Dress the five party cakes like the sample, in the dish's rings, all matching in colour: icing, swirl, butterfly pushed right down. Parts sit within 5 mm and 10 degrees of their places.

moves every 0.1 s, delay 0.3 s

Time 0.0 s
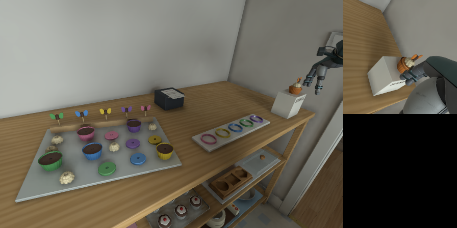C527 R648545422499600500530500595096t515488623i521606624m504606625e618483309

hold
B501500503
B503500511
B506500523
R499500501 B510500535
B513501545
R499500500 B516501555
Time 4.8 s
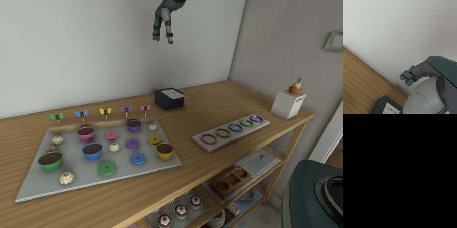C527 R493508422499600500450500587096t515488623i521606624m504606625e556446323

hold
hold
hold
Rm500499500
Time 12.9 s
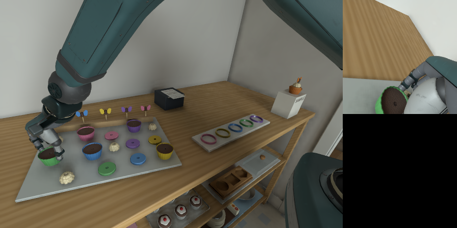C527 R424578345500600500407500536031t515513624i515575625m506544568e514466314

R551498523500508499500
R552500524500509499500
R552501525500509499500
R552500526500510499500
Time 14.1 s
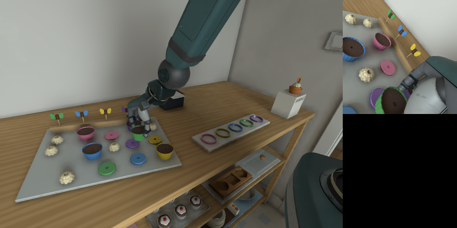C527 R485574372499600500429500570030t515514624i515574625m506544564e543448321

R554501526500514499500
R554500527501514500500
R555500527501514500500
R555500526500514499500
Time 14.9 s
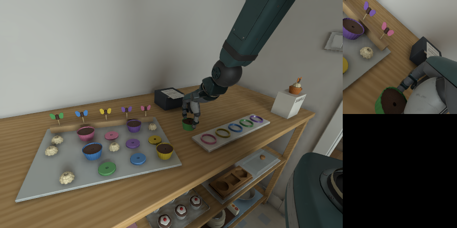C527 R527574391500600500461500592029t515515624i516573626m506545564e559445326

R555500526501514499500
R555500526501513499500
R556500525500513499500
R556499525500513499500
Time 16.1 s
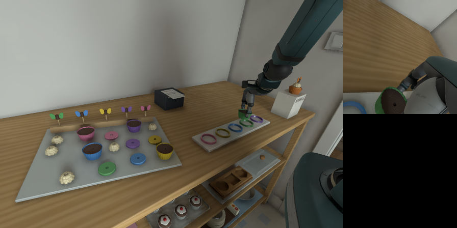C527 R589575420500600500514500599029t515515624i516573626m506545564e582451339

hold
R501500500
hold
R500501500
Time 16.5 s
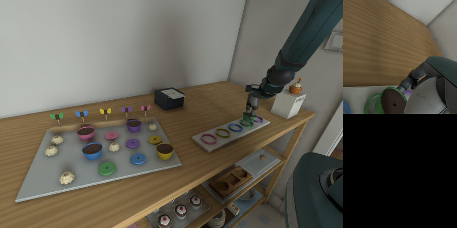C527 R593579421500600500516500599029t515515624i516573626m506545564e584454343

R499506501
R499511502
R499513502
R499511501
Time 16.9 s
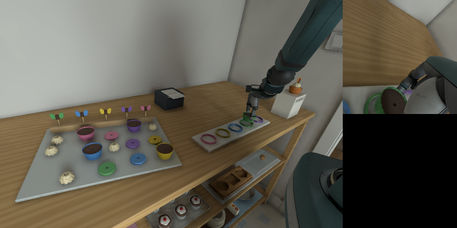C527 R593580421500600500516500599029t515515624i516573626m506545564e584455343

hold
R500502500
Rt502509499i500492498
hold
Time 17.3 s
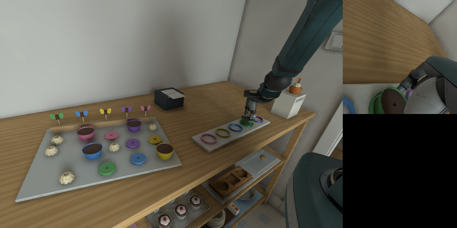C527 R593584422500600500516500599029t515515624i516572626m506545564e584457346

Rt501506500i500494499
Rt500502500i501499500
Rt499498500i501502501
Rt499496500i500504501
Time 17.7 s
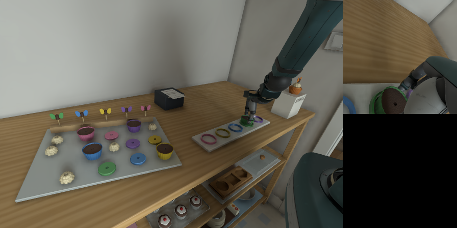C527 R593585422500600500516500599028t516515624i515572625m506545564e584457346

Rt499494500i500505500
Rt500488500i500516499m500499504
Rt500493500i500513499m500499507
Rm500499507
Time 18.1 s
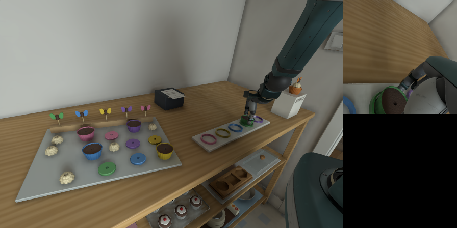C527 R593585422500600500516500599034t516512625i516576626m506545564e584457346

R500498500m500500505
R500490500t500501500m500500503
R497482499500499500500m500500502
R487477494500497500500
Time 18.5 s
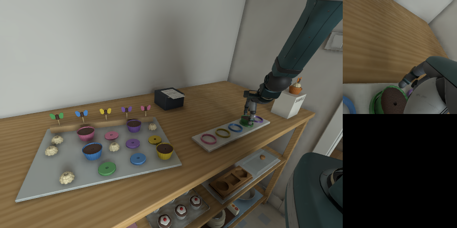C527 R593584422500600500516500599047t516505625i516589625m506543572e584457346

R474477488500495500500
R461482482500492500500
R453488479500490500500
R449494478500488500500
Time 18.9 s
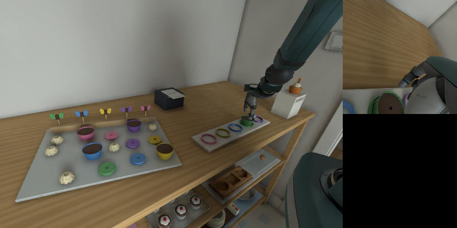C527 R588576419500600500512500599046t516505625i516589625m506543574e581452340

R447498477500488500500
R445500477499487500500
R445500477499487501500
R445500477500487501500
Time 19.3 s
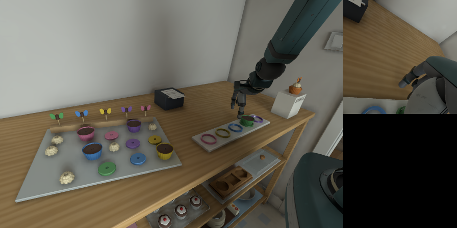C527 R568573411501600501496499600046t516505625i516589625m506543574e574447333

R445500476500487501500
R444501476499486501500
R444500476500486500500
R444500476500485500500
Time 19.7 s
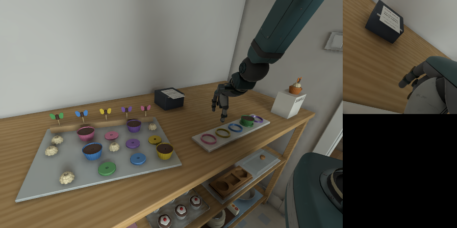C527 R547573401500600500478500597046t516505625i516589625m506543574e567445329

R444500475500486501500
R444500475499486501500
R444500475499486501500
R444500475500486501500
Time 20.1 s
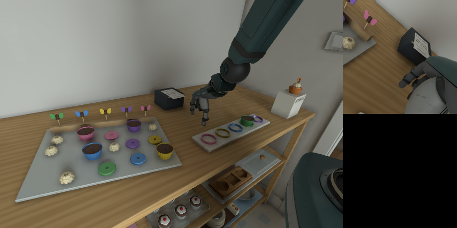C527 R525572392501600501458500591046t516505625i516589625m506543574e559445325

R444501475500486501500
R444501475500486500500
R445500475499487500500
R445500475500488501500
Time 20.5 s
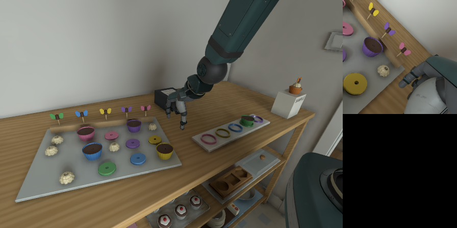C527 R503572382500600501441500580046t516505625i516589625m506543574e551446323

R445500474500488501500
R444500474500488501500
R445500474500488501500
R445501475500489501500
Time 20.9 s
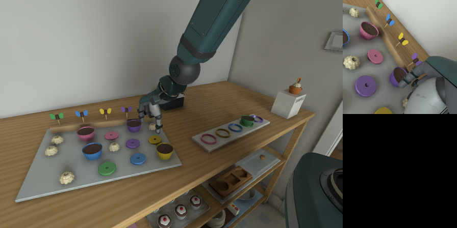C527 R482573373500600500427500568046t516505625i516589625m506543574e542448321

R447502475499490500500
R451504477499491500500
R458505479500493501500
R469507484500495501500
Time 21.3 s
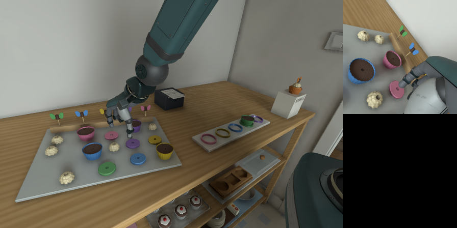C527 R460573363501600500417500556046t516505625i516589625m506543574e533452319

R479508489500496501500
R489506494
hold
hold
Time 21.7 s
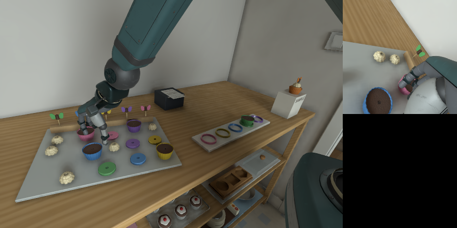C527 R447576357500600500413500548046t516505625i516589625m506543574e525457318

hold
R499506500
R499513500
R500518500
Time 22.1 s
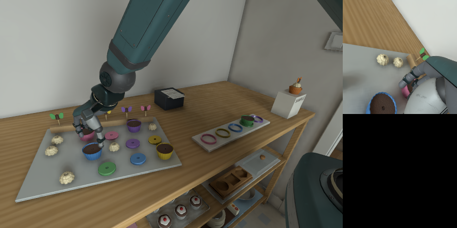C527 R446576357500600500412500548046t516505625i516589625m506543574e524458318

R500518500
R500515500
R500511500
hold
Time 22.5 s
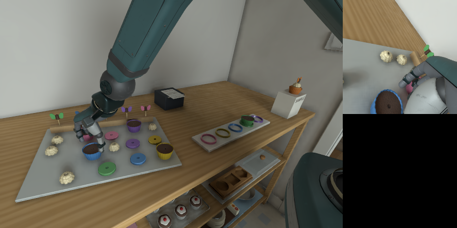C527 R446583356500600500412500548046t516505625i516589625m506543574e521461319

hold
R501500500
hold
Rt500504500i500494500
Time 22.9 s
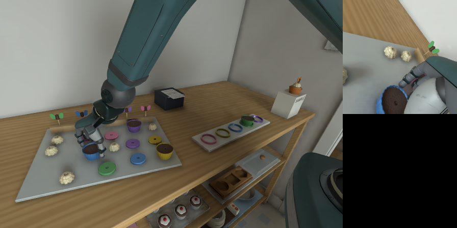C527 R446585356500600500412500548046t516505625i516589625m506543574e520463320

hold
Ri500494500
Rt499503500i499495500
Rt499503500i499495500
Rt500503500i500495500
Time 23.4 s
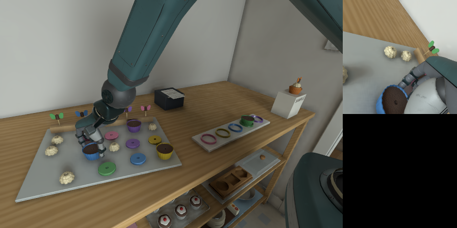C527 R446586356500600500412500548039t516509625i516583625m506543574e520463320

Rt500503500i500495500
Rt500503500i500495500
Rt500501500i500499500
Rt501505500i501496500m500500498
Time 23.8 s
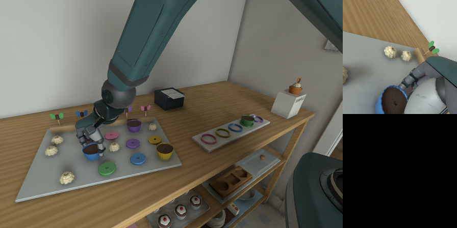C527 R446586356500600500412500548034t515512625i515578625m506543574e520463320

R500499500t501506499i501495499m500500497
R500494500t501507499i501493499m500500497
R501487501t500507499i500493499m500500497
R506481503500501500500m500500497
R513478505500502500500m500500497
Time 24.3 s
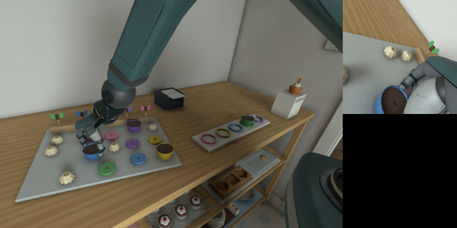C527 R446585356500600500412500548031t515513624i515576625m506543572e520463320

R526482511500505500500m500500497
R539490516500507500500
R548496520500509500500m500501497
R551499522500510499500
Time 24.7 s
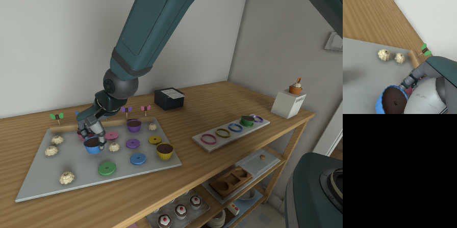C527 R449577358500600500413499550030t515514624i515575625m506543568e527457318

R552500523500510499500
R552500523500511499500t500507500i501493500
R553500523500511500500
R553500523500512499500
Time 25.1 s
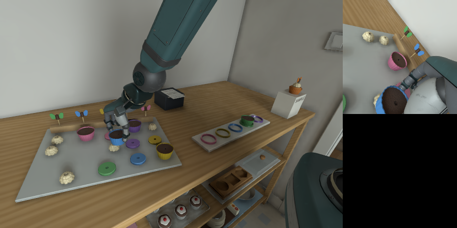C527 R469576366500600500421500561030t515515624i515574625m506544565e536451320

R554500523500512499500
R554500524500513499500
R554500524500513500500
R554500524500514500500
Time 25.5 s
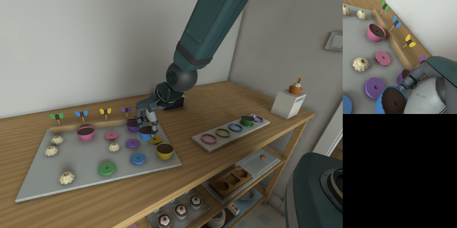C527 R490576374500600500432500573029t515515624i515574626m506544565e545448323

R554500524500514499500
R554500524500514499500
R555500524500514499500
R555500523500514499500
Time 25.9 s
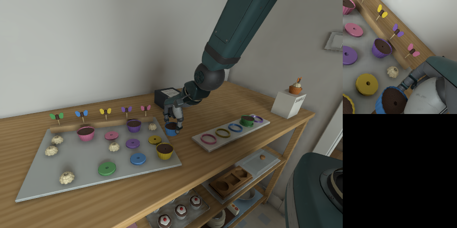C527 R511576383499600500447500585029t515516624i515574626m506544565e554446325

R555500523501514499500
R555500523501515499500
R556501523500515499500
R556500523500514499500
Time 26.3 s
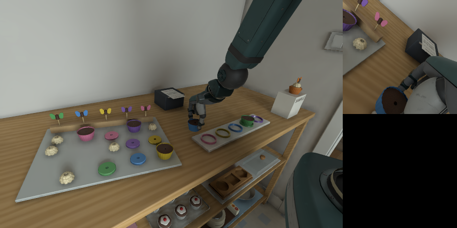C527 R533576392500600500465500594028t515516624i515573626m506544565e562445328

R556500523500514499500
R554500523500513499500
R550501521501512499500
R543503517501510499500
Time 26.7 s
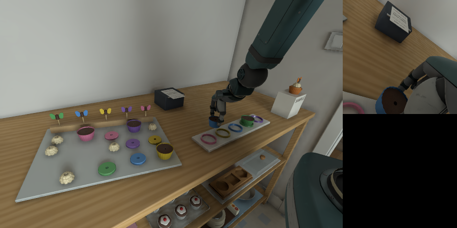C527 R554576401500600500485500599028t515516624i515573626m506544565e570446331

R531508511500507500500
R518510507500504500500
R509508503
hold
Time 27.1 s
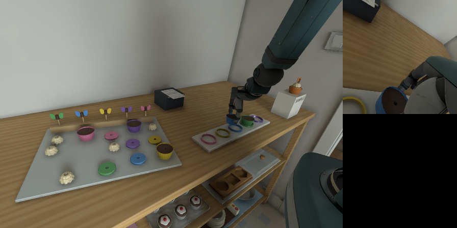C527 R572577408500600500501500600028t515516624i515573626m506544565e576449336

hold
hold
R501506501
R500512501
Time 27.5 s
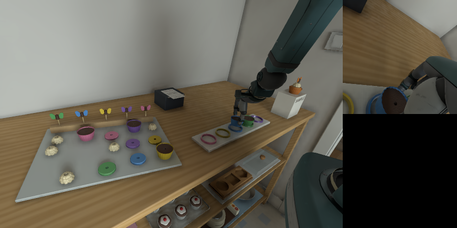C527 R575579409500600500504500600028t515516624i515573626m506544565e577450338

R500513501
R500510500
R500506500
hold
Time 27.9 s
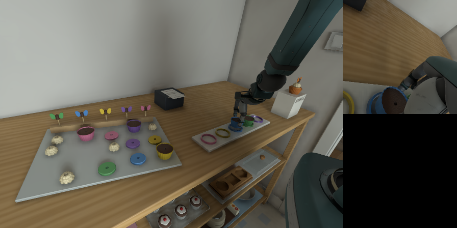C527 R576583410500600500504500600028t515516624i515573626m506544565e577452341

hold
hold
Rt500503500i500497500
Rt500499500i500499500
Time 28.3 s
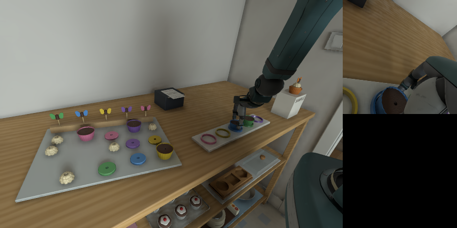C527 R576585410500600500504500600028t515516624i515573626m506544565e577453342

Rt500498500i500502500
Rt500496500i500504500
Rt500490500i500513500m500500502
Rt500487500i500515500m500499505
Rt500493500i500510500m500499507
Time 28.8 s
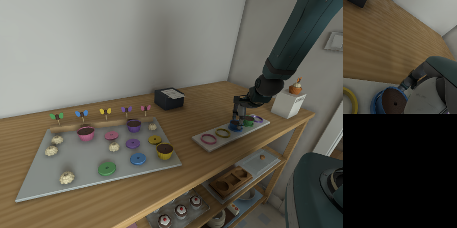C527 R576585410500600500504500600031t515514624i515574626m506544565e577453342

Rt500499499i500504499m500500506
R500495500t500502500m500500504
R500486500m500500503
R493479496500498500500
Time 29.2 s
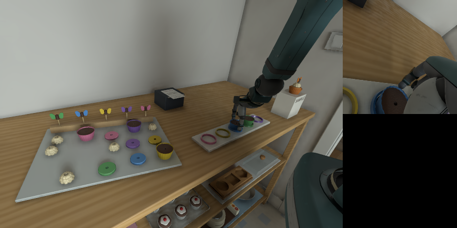C527 R576585410500600500504500600048t515503625i515588626m506543570e577453342

R481475491500495500500
R467478485500492500500i500499500
R456485481500489500500
R449492478500487500500
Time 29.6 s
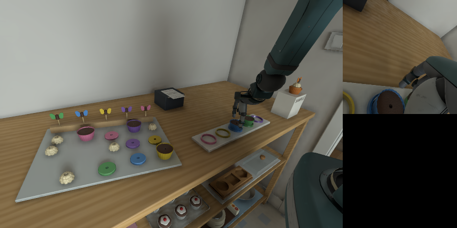C527 R574579409500600500502500600046t515505625i515589625m506543574e576448335

R446496477500486500500
R445499476499486500500
R444500476499486501500
R444500475500485501500
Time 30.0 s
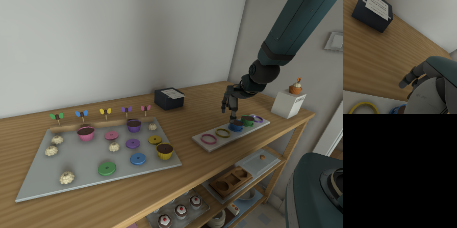C527 R556573401500600501485500599046t515505625i515588625m506543574e569444327

R445500473500485501500
R446501471500485501500
R447501469500485501500
R449500465499485500500
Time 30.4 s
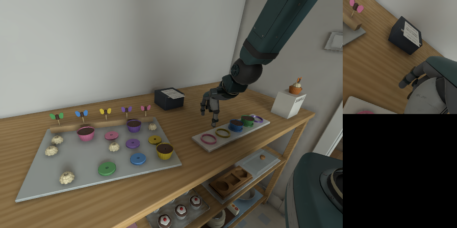C527 R535573391501600501465500594046t515505625i515588625m506543574e562443324

R453500461499485500500
R459501459500486501500
R466503459500487501500
R474506466499490501500
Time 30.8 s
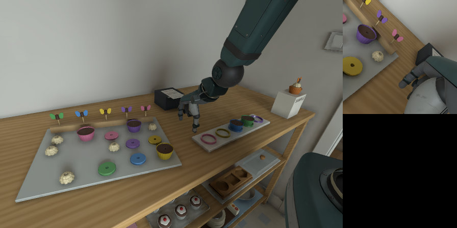C527 R515573379501600500446500584046t515505625i515588625m506543574e555443319

R482509476499493501500
R489509485500496500500
R494506492500498500500
hold
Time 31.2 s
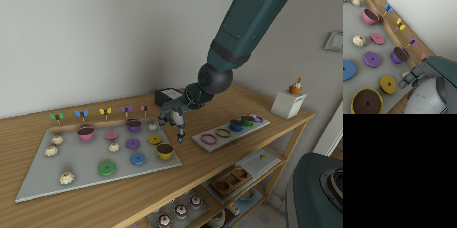C527 R503574364500600500433500574046t515505625i515588625m506543574e551443316

R499500499
hold
R499503500
R499509500500500500500
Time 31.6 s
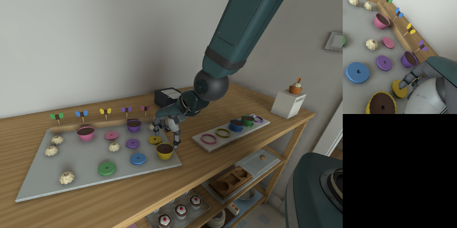C527 R501576362500600500431500572046t515505625i515588625m506543574e549444317

R499515500
R499519500
R500518500
R500514500
